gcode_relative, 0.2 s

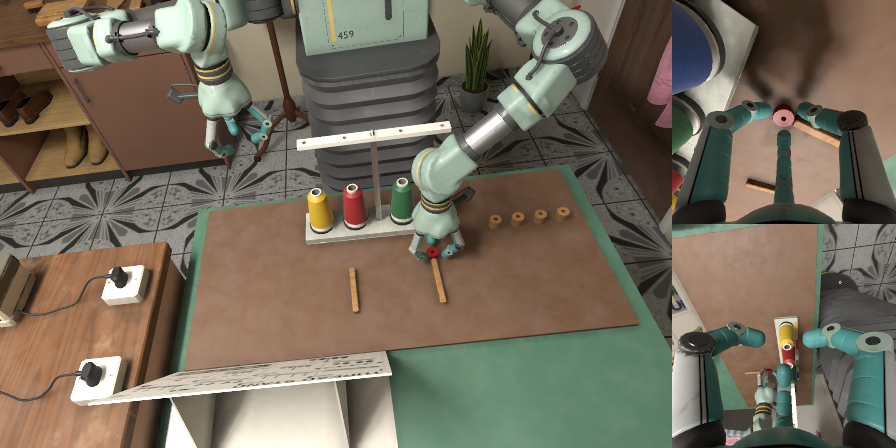R 349 -275 300, 0 0 -100, -80 59 0, 46, tips 0 -31 132, 27 16 132, -26 16 133. L 464 89 33, 0 0 -100, 51 86 0, 35, tips 0 26 146, 22 -12 146, -22 -13 146. Base. Camera 1073 -63 878, -64 -5 -76, 6 99 -12

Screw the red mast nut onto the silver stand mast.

T1 G91 G1 X0.0 Y0.0 Z0.0 A0.0 B0.0 C0.0 S46.0
T2 G91 G1 X0.2 Y-0.4 Z-2.6 A0.0 B0.0 C0.0 S28.0
T2 M100 (thumb) 0.0 -3.8 0.0
T2 M100 (index) -1.8 1.5 0.2
T2 M100 (middle) 2.9 1.5 0.3
